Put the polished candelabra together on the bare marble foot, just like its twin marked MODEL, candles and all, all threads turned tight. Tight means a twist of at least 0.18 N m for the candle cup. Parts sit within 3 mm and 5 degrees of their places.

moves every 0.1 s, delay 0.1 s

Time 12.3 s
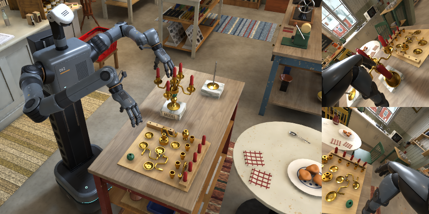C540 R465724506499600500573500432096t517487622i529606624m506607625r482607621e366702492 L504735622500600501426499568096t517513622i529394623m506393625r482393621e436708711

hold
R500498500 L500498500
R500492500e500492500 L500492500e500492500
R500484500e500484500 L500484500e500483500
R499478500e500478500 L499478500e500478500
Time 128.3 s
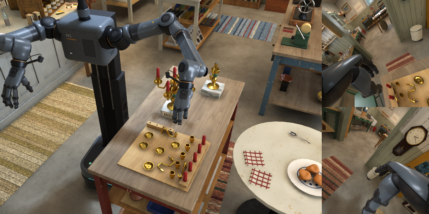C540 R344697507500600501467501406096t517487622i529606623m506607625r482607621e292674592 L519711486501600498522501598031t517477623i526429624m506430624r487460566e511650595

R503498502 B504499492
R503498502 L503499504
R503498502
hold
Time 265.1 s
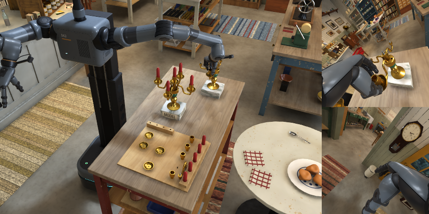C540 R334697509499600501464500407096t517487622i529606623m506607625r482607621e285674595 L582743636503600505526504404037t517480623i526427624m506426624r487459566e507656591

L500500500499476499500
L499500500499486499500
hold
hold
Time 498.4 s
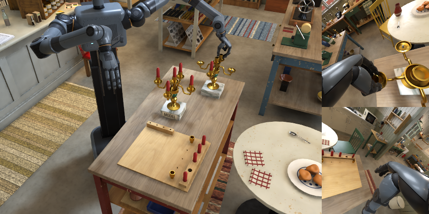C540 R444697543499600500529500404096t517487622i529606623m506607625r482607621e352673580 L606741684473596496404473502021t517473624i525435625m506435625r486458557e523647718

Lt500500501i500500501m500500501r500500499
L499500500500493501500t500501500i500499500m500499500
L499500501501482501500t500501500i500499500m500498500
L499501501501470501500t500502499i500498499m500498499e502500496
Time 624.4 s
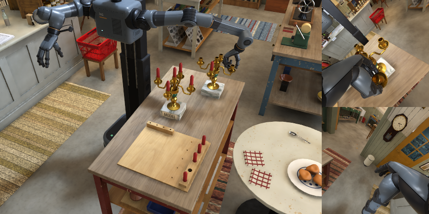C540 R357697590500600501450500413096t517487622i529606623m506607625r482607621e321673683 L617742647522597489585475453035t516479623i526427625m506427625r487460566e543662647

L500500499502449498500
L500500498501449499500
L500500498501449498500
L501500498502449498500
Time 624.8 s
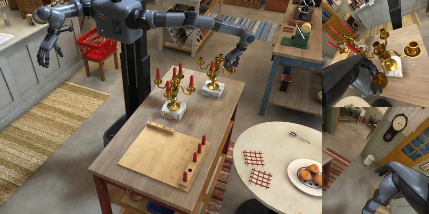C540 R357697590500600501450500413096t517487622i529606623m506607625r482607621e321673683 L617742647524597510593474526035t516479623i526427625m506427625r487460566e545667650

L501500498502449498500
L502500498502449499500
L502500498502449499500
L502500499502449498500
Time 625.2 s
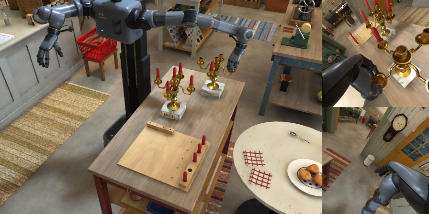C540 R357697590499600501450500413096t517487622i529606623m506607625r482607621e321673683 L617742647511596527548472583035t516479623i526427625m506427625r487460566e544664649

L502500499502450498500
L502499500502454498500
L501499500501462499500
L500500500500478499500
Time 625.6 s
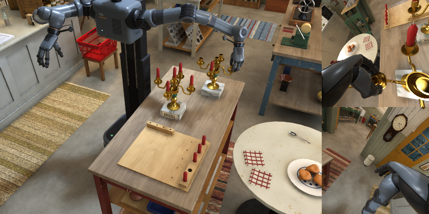C540 R357697590499600501450500413096t517487622i529606623m506607625r482607621e321673683 L617742647491595529480470593035t516479623i526427625m506427625r487460566e540655646

hold
hold
hold
hold
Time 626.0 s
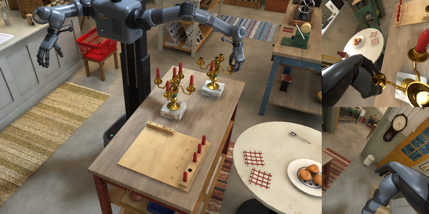C540 R357697590499600501450500413096t517487622i529606623m506607625r482607621e321673683 L617742647488595528468470590035t516479623i526427625m506427625r487460566e539653645

Lt500496500i499506500m500505500
hold
Lt500496500i499506500m500505500
L501500500500503500500t500496500i500504500m500505500
L500500500500516501500t500499500i500503500
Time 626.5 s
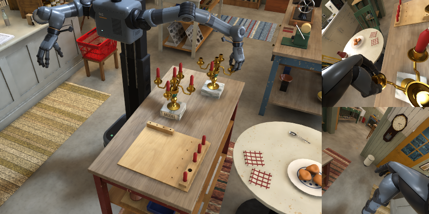C540 R357697590500600501450500413096t517487622i529606623m506607625r482607621e321673683 L617742647488595528469470590027t516476623i525433625m506432625r487460566e539653645

L499500500499531501500t501495499i500503499m500502499
L498500501498542501500t501489497i500505498m500504498r500500497
L498500501498548501500t501483495i499508497m500506497
L498500501498551501500t501485496i499507498r500500497
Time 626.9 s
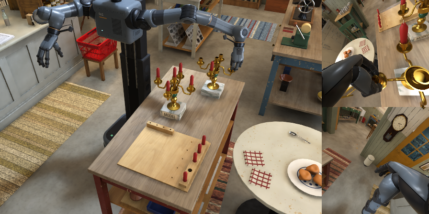C540 R357697590500600501450500413096t517487622i529606623m506607625r482607621e321673683 L617742647500596530508471595022t517474623i525436624m506435624r487460566e542658647

L498500501498552502500t500485496i499509498m500507498r500500497
L498499501499551502500r500500497e506518505
L499500502498551501500r500500497
L499500502498552501500t501487497i499508498r500500497
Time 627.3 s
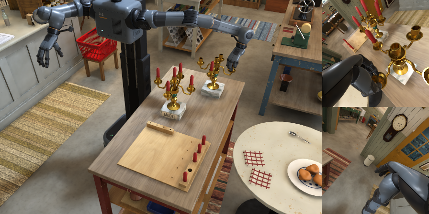C540 R357697591500600501450500413096t517487622i529606623m506607625r482607621e321673683 L617742647519596520573473562020t517472623i525436624m506435624r487460562e545665650

L500500503499551501500t501488497m500506498
L500500503499551501500t501489498i500507498r500499497
L501500502498551501500t500490498i500506498m500505498
L501500502498551502500t500490498i500505499
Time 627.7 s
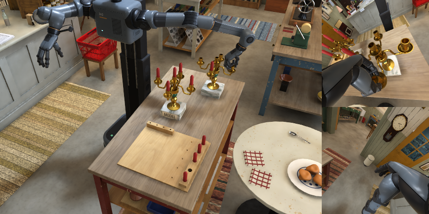C540 R357697590499600501450500413096t517487622i529606623m506607625r482607621e321673683 L617742647526597500596474492020t517473623i525437625m506436624r487460559e545666649

L501500502498551502500t500491498m500504499r500499499
L502500502498551501500i500504499m500503499
L502500501498552501500t500492498r500498499
L502500500498552501500
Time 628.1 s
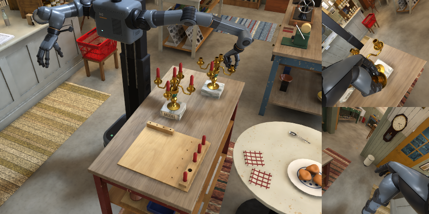C540 R357697590499600501450500413096t517487622i529606623m506607625r482607621e321673683 L617742648516597480563474427021t517473623i525436625m506436624r487458557e542659646

L502500500498552501500t498493498i500503499m500503499
L502501500498551501500
L501502500498551501500t497492498
L500502501498551501500i500501500e491480505
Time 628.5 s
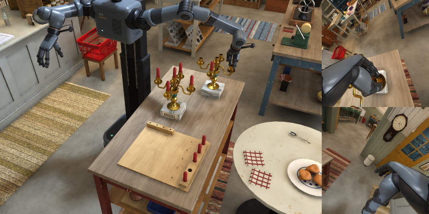C540 R357697590499600501450500413096t517487622i529606623m506607625r482607621e321673683 L618741647496596473493473404019t519473623i525440624m506436624r486457556e537649645

L500500501498549501500t496491498m500503499
L499501501499542501500
L498501502499533500500t494494498m500505498
L498501501499520500500m500504498
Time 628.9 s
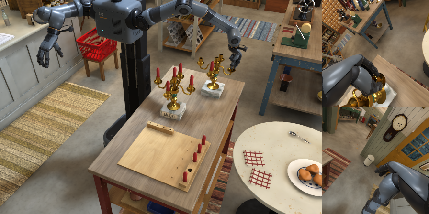C540 R357697590499600501450500413096t517487622i529606623m506607625r482607621e321673683 L619741647478596482432472432018t519472623i525439624m506435624r486457556e534642647

Lt495494498
hold
L498501501
Lt495494499i500503499m500507499
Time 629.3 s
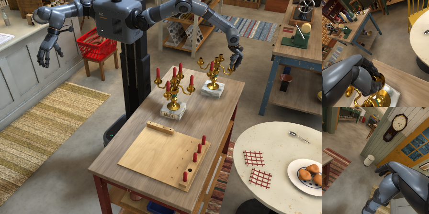C540 R358697590499600501450500413096t517487622i529606623m506607625r482607621e321673683 L619741647476596486421472445018t519471623i525439624m506434624r486457556e534641648

Lm500507498
hold
Lt495495498m500506498
Lt498498499i500501500m500502499
Lt500501500i500499500m500499500
L498501502499498500500t500501500i500498500m500499500
L498501502499497500500t500502500i500498500m500498500
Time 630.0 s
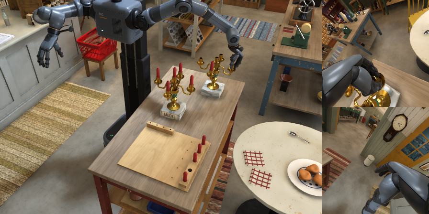C540 R357697590499600501450500413096t517487622i529606623m506607625r482607621e321673683 L619741647476596486421472445019t519471623i525439624m506433624r486457556e534641648

L497500501501487498500t500502500i500497500m500498500
L497500501504474496500t500505500i500495500m500496500
L497501500507462496500t499504500i501491500m500496500r500501505
L498501499508455496500t499504500i501491500m500497500r500503506
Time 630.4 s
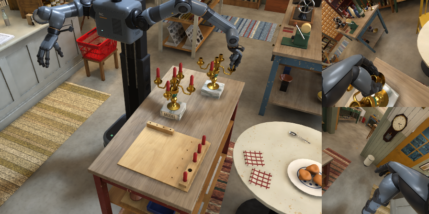C540 R357697591499600501450500413096t517487622i529606623m506607625r482607621e321673683 L618741647482597484432476431025t519474623i525435624m506430624r486457556e533641646

L499500500509455496500t498502500m500499500r500501506
L499500500509458497500i500499501m500501500r500501505
L500500500509462499500r500501505
L500500499509466500500
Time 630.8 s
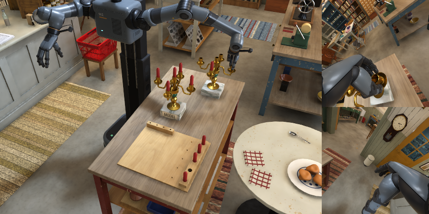C540 R357697590500600501450500413096t517487622i529606623m506607625r482607621e321673683 L618742647497599488488488401034t517478623i526426624m506427624r487459563e537650644

L500501498508473501500
L500501498507480502500
L500501499505489502500
L499501500502496501500
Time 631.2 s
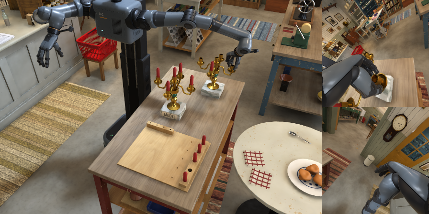C540 R357697590500600501450500413096t517487622i529606623m506607625r482607621e321673683 L618742647499600499530500404034t517478623i526428625m506428624r487460566e544666647

L499500500
hold
Li500502500m500501500
Lt500496501i499506500m500505500
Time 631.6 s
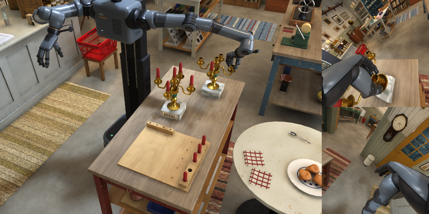C540 R357697590500600501450500413096t517487622i529606623m506607625r482607621e321673683 L617742647498600501533502406034t517478623i526428625m506428624r487460566e545669648

hold
L500500500500501500500t500496500i499506500m500505500
L500500500500502500500t500495500m500505500
L500499500499506500500t500496499i500503499m500502499
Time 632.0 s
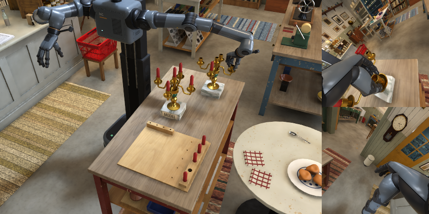C540 R357697590499600501450500413096t517487622i529606623m506607625r482607621e321673683 L618742647498600501532502405025t517475624i525434625m506433624r487460566e545669648

L500499500499513500500t501490497i500505498m500503498r500500498
L500499499499521500500t501490497i500506498m500503498r500500497
L499499499499528500500t501490498
L499499500499534500500t500490498i499507498m500504499r500500497
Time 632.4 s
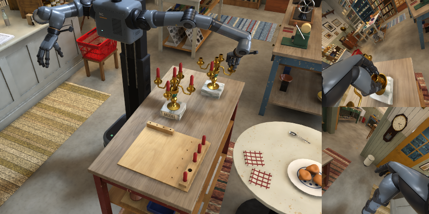C540 R357697590499600501450500413096t517487622i529606623m506607625r482607621e321673683 L618743647498600500514501401019t517471623i525435624m506435623r487460565e542661646

L499499500499538501500r500500497
L499500500499538501500t498489497
L499500501499536501500t498488496m500505498r500500497
L498500502499524501500t496488496m500506498
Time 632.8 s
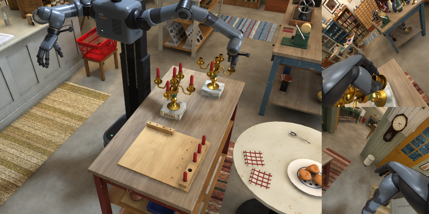C540 R357697590499600501450500413096t517487622i529606623m506607625r482607621e321673683 L618742646498600500460500408018t520471623i525437624m506435624r487460561e535647643

L498500502500509500500r500499497
Lt495490497
hold
Lt495490497m500508497r500499499
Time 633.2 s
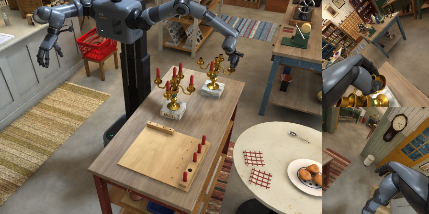C540 R357697590499600501450500413096t517487622i529606623m506607625r482607621e321673684 L618742646498600500441499419016t520469623i525438624m506434624r487459558e532642643

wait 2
Lt494491497i500502499r500499499
Lt496493498i500502500m500506498
L499501502500500500500t499498499i500501500m500502499
L499500500t501500500i500499500m500499500r500501501
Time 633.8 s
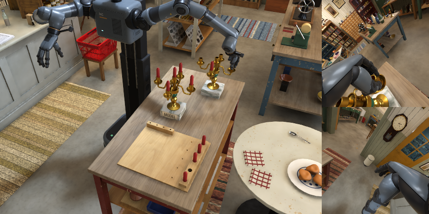C540 R357697590499600501450500413096t517487622i529606623m506607625r482607621e321673683 L618742645499600500441499419017t519469623i525439623m506434624r486458557e532642643

L499499500t500501500m500499500
L499499501500500500500t500502500i500498500m500498500
L500499501t499502500i500497500m500498500
L500497501t499506500i501492500m500494500r500500501
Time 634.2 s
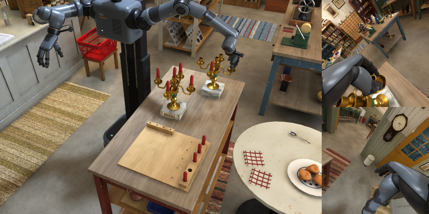C540 R357697590499600501450500413096t517487622i529606623m506607625r482607621e321673683 L618741645499600500441499420020t520471623i525437624m506432624r487458558e532642643

L500491500t498507500i501490500r500501505
L500485500500499500500t498507501i501489501r500501505
L499478497500496500500i500495501r500501506
L498475493500492500500r500500505
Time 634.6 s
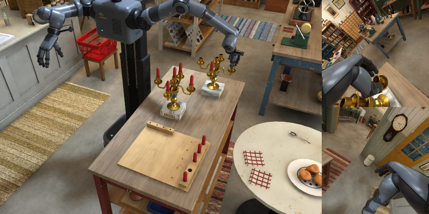C540 R357697590499600501450500413096t517487622i529606623m506607625r482607621e321673683 L618738646499600500441499419035t518478623i526427624m506427624r487459561e531640644

L496477487499485499500t499501500i500502500
L494481481499479499500i500501500r500500502
L493484476500475499500
L493486474500473499500
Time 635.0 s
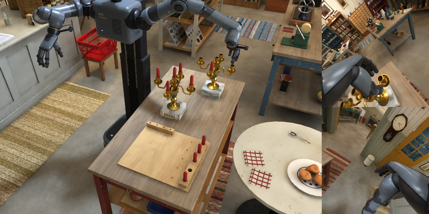C540 R357697591500600501450500413096t517487622i529606623m506607625r482607621e321673683 L616728640500600499459499409038t517480624i526426625m506426624r487460566e529639643

L493487474500473499500
L493488476500476499500
L494490479500482500500
L495492483500488500500
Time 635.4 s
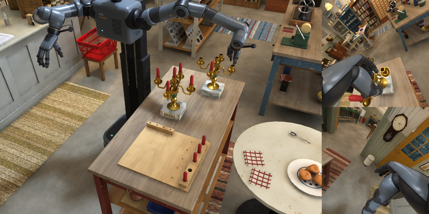C540 R357697590499600501450500413096t517487622i529606623m506607625r482607621e321673684 L612722629502600498498498400038t517480624i526426625m506426624r487460566e533646642

L497496490
hold
hold
hold
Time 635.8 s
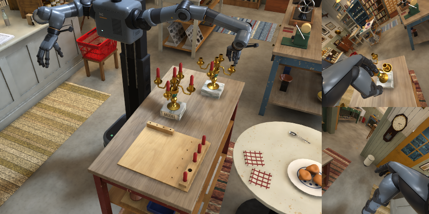C540 R357697590499600501450500413096t517487622i529606623m506607625r482607621e321673683 L611720624502600499508498400038t517480624i526426625m506426624r487460566e536650642

B502500501
B510500502
B521500505
L498500497 B531500506
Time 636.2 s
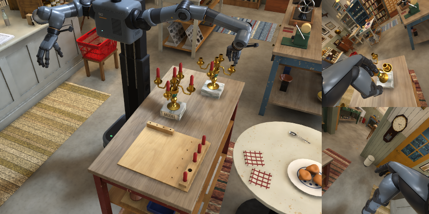C540 R358697589499600500451500413096t517487622i529606623m506607625r482607621e321673681 L610720625502600498509498400038t517480624i526426625m506426624r487460566e535650641

B540500507
B549500508
L498500498500499500500 B556500510
L499500499 B561501512
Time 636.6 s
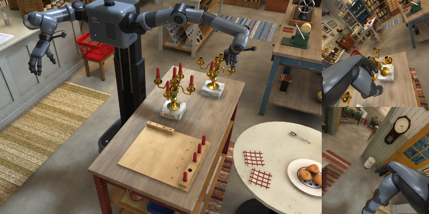C540 R352697569499600501453500412096t517487622i529606623m506607625r482607621e313673663 L604720612502600498512498401038t517480624i526426625m506426624r487460566e529650629

L500500499500500500500 B565501515
B567501515
B566501514
B564501515
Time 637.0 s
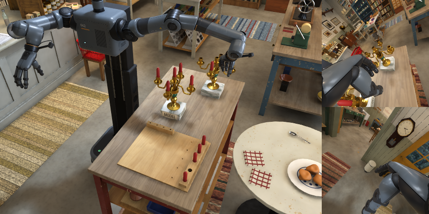C540 R345697540499600501457500410096t517487622i529606623m506607625r482607621e303673634 L594720594502600498516498401038t517480624i526426625m506426624r487460566e519650608

B560501515
B554501513
B547501510
B539500508
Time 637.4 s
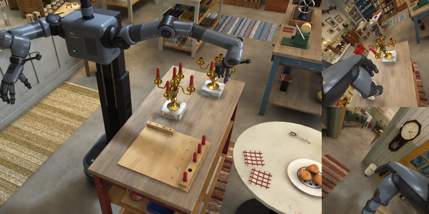C540 R340698513500600501461501408096t517487622i529606623m506607625r482607621e294673604 L587720578502600499521498402038t517480624i526426625m506426624r487460566e512650588

B529500506
B518500504
B508500503
hold
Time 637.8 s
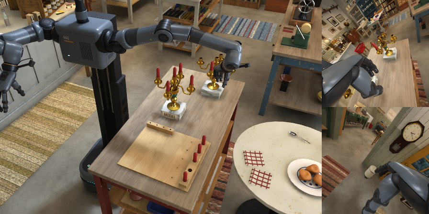C540 R338698501500600501462501407096t517487622i529606623m506607625r482607621e290673590 L584720570502600499522498403038t517480624i526426625m506426624r487460566e508650578

hold
hold
hold
hold
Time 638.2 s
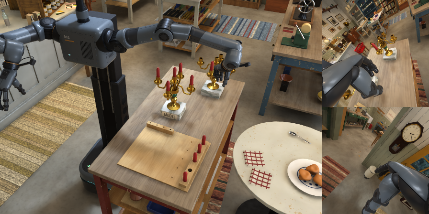C540 R338697503499600500462500407096t517487622i529606623m506607625r482607621e289673589 L584720572502600498522498403038t517480624i526426625m506426624r487460566e508650578

hold
hold
hold
hold
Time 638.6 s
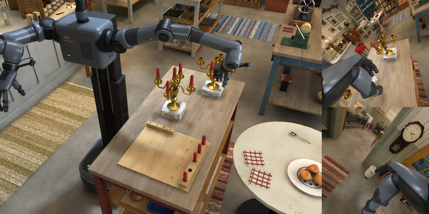C540 R338697502499600501463500407096t517487622i529606623m506607625r482607621e290673589 L584720571502600498522498403038t517480624i526426625m506426624r487460566e508650578

L497505494500501500500
L493511487500502500500
L489518479500506500500
L486525472500511500500
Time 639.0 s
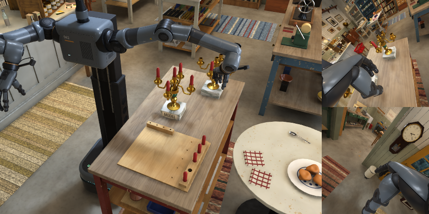C540 R338697502499600501463500407096t517487622i529606623m506607625r482607621e290673589 L582723568502600498520498402038t517480624i526426625m506426624r487460566e508650578

L483531466500516500500
L481536461500519500500
L479539457500520500500
L479540457500521500500
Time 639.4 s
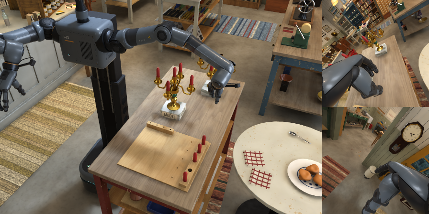C540 R338697502499600501463500407096t517487622i529606623m506607625r482607621e290673589 L574738552501600498495498400038t517480624i526426625m506426624r487460566e507651576

L480539460499521500500
L482538463499519500500
L484536469499517499500
L487533475500514499500
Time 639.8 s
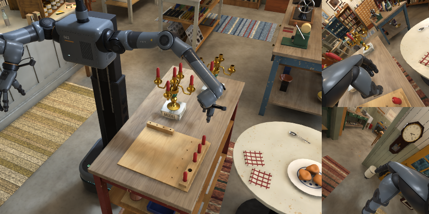C540 R338697502499600501463500407096t517487622i529606623m506607625r482607621e290673589 L565755535500600498466498406038t517480624i526426625m506426624r487460566e511661575

L490528481500510500500
L494523487499506500500
L496518493499503500500
L498513497500501499500
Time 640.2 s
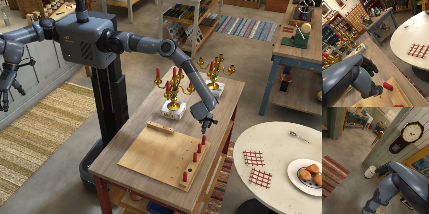C540 R338697502499600501463500407096t517487622i529606623m506607625r482607621e290673589 L561766528500600497454498411038t517480624i526426625m506426624r487460566e512673573

hold
hold
hold
L500500501
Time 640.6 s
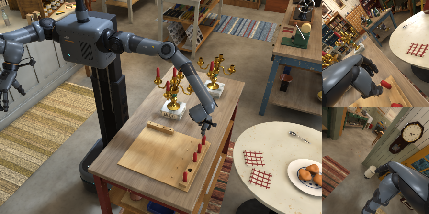C540 R338697502499600501463500407096t517487622i529606623m506607625r482607621e290673589 L561769527501600497453498412038t517480624i526426625m506426624r487460566e512676573

hold
L500500500
L500501500
L500508499500501500500
L501515498
L501522498
